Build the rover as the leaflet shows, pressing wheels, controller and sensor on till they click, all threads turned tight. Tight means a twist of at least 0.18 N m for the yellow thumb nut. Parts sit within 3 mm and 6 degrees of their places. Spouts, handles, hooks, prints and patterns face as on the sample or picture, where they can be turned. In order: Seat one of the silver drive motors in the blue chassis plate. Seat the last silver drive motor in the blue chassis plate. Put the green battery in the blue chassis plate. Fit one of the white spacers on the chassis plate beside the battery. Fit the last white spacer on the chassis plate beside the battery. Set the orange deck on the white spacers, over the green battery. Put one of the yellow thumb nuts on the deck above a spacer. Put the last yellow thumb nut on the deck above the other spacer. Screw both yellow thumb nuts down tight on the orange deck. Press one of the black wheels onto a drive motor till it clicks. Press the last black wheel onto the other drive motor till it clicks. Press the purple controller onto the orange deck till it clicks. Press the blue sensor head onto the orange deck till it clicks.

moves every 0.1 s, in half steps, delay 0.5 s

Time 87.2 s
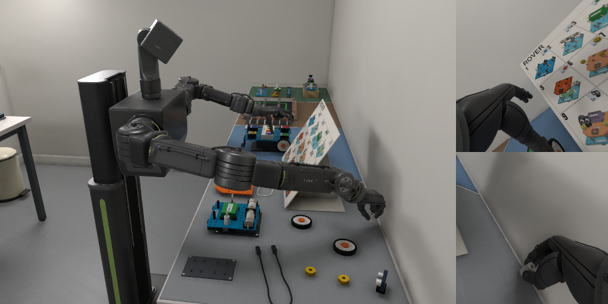C522 R604650491526596508592472528009t513529604i520549605m505551605r492535548l482535543e502595458 L556626625556583498418556503081t513511603i520411604m505411605r491467556l482468550e453596675

R473474508
hold
hold
hold
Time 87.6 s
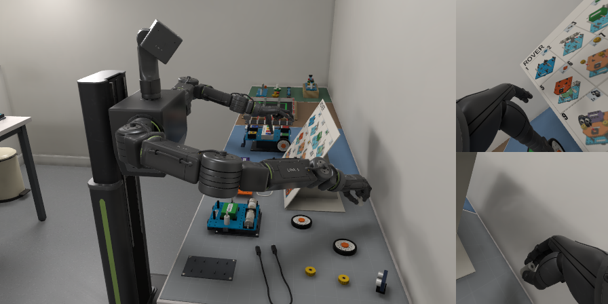C522 R594638495543589513585455525009t513529604i520549605m505551605r491535547l482536542e492596444 L556626625556582498418557503081t513511603i520411604m505411605r491467556l482468550e453596675

hold
hold
B499500500
B491497500
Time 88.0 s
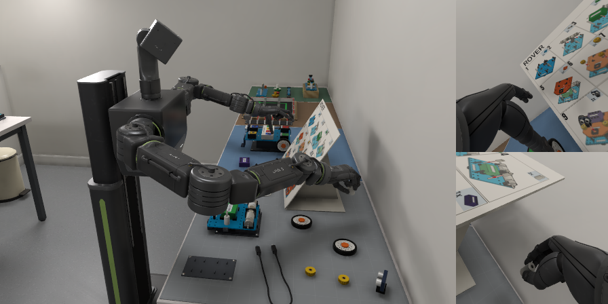C522 R588632498552584515581446522009t513529604i520549605m505551605r491535547l482536542e488601439 L556626625556582498418557503081t513511603i520411604m505411605r491467556l482468550e454596675

B477493499
B463488499
B453484498
B447482498
B446483498
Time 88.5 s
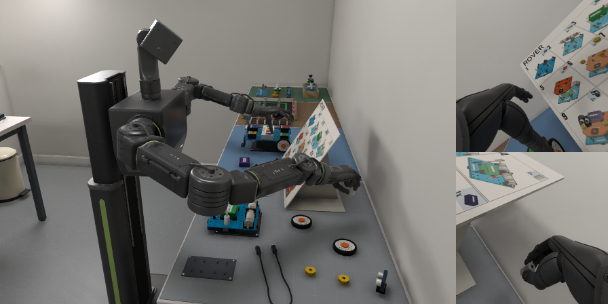C522 R588633497552584515581446522009t513529604i520549605m505551605r491535547l482536542e487601439 L556626625556583498417556503081t513511603i520411604m505411605r491467556l482468550e453596675

B450484499
B459487499
R503502500 B472491499
B487496499
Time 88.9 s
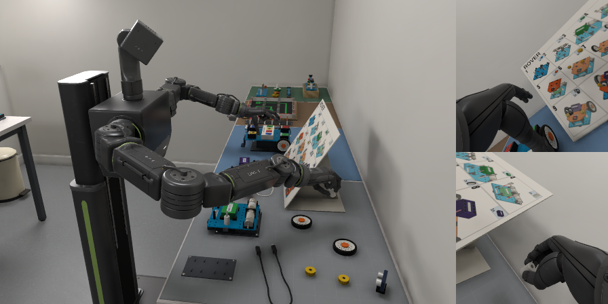C522 R574632495553584514581446522009t513529604i520549605m505551605r491535547l482536542e472601436 L541626622556582497418557503081t513511603i520411604m505411605r491467556l482468550e439596673

hold
hold
hold
hold
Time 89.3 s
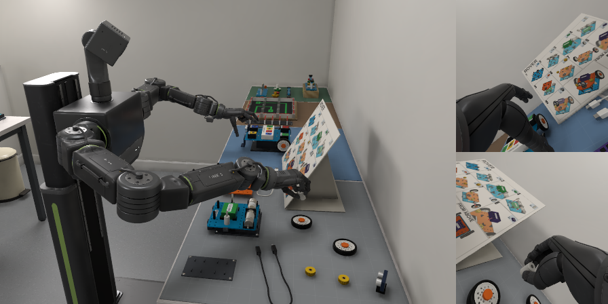C522 R549632490553584514581445521009t513529604i520549605m505551605r491535547l482536542e450601433 L517625618557582497418557504081t513511603i520411604m505411605r491467556l482468550e418596669

hold
hold
hold
hold
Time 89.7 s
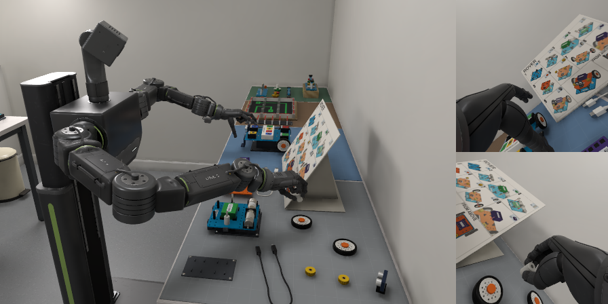C522 R549633490552584514581446521009t513529604i520549605m505551605r491535547l482536542e446601433 L517626618556583497417556504081t513511603i520411604m505411605r491467556l482468550e415596669

hold
hold
R471494512502502496500
R441488524501504492500
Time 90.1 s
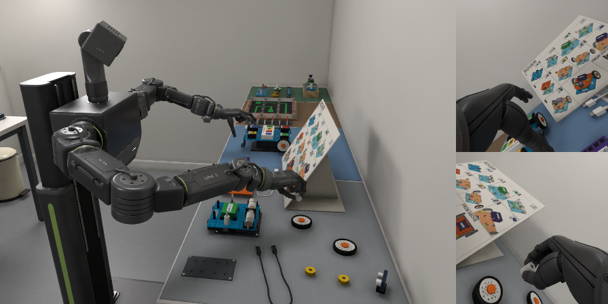C522 R548632490553584514581445521009t513529604i520549605m505551605r491535547l482536542e446601433 L516626618557582497418557504081t513511603i520411604m505411605r491467556l482468550e415596669

R410482537502506489500
R395476546501506492500
R387474552500506500500e477506482
R385474554498506511500e491486492
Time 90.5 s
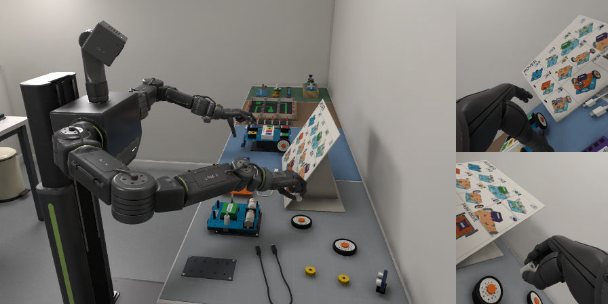C522 R548632490553584514581445521009t513529604i520549605m505551605r491535547l482536542e446601433 L516626618556582497418557504081t513511603i520411604m505411605r491467556l482468550e415596669

R388474554495506524500e506466498
R393476550492506533500e520458510
R402480546492506539500e530454520
R411484542491506542500e534440522
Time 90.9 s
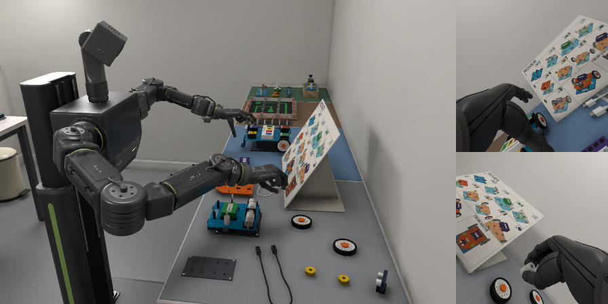C522 R536630495557581513579442519009t513529604i520549605m505551605r491535547l482536542e441606429 L516626618556583497418557504081t513511603i520411604m505411605r491467556l482468550e415596669

R426494535493504540500e531436524
R440504527492504536500e527440522
R462506516495502524500e516462515
Re508478511
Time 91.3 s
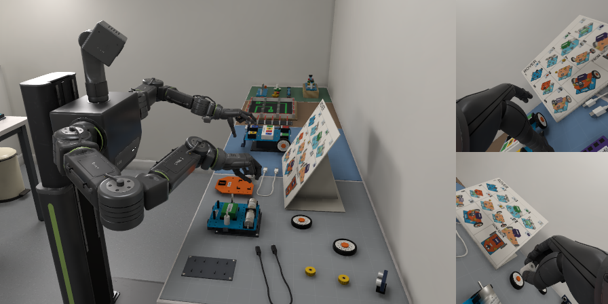C522 R515625505547588509586452516009t513529604i520549605m505551605r491535547l482536542e441602428 L516626618556583497418556504081t513511603i520411604m505411605r491467556l482468550e415596669

R493502500499500506500
hold
hold
hold
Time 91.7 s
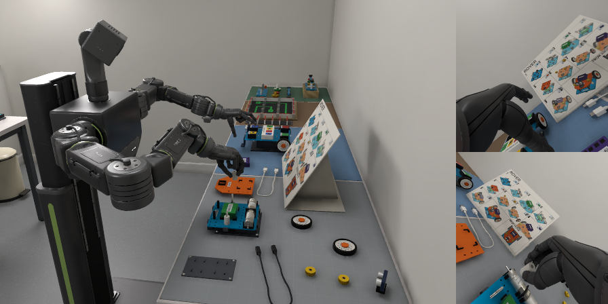C522 R503625511529596505595471515009t513529604i520549605m505551605r491535547l482536542e446592432 L516626618556582497418557504081t513511603i520411604m505411605r491467556l482468550e415596669

R498518501e502496503
R500538503e505496506
R501552502
R500552500
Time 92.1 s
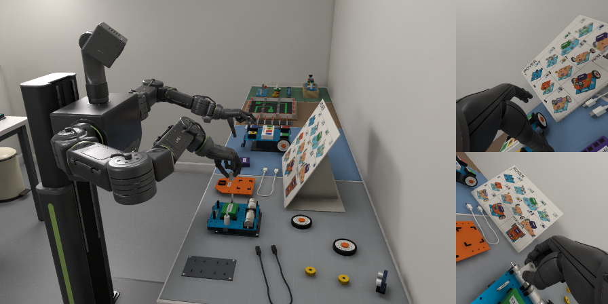C522 R501626512523597503596477515009t513529604i520549605m505551605r491535547l482536542e447590433 L516626618556583497418556504081t513511603i520411604m505411605r491467556l482468550e415597669

R497538500
hold
hold
hold
hold
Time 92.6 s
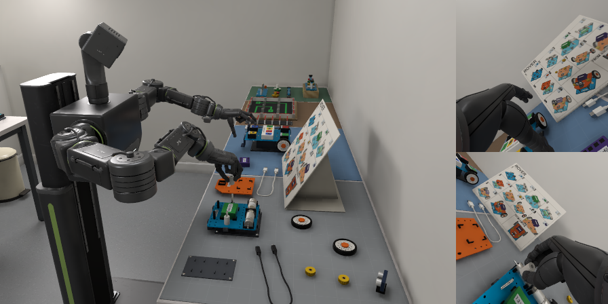C522 R501631512523597503596477515009t513529604i520549605m505551605r491535547l482536542e448589434 L516626618556583497418556504081t513511603i520411604m505411605r491467556l482468550e415597669

hold
hold
R500498497
hold
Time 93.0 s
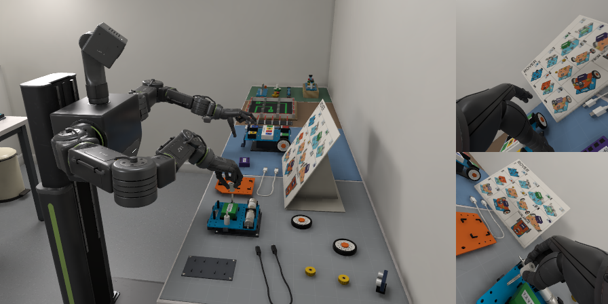C522 R501636512523597503596477515009t513529604i520549605m505551605r491535547l482536542e448592434 L516626618556583497418556504081t513511603i520411604m505411605r491467556l482468550e415597669

hold
R499500498
Rm499494498r500501500
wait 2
R497504500
R496510498
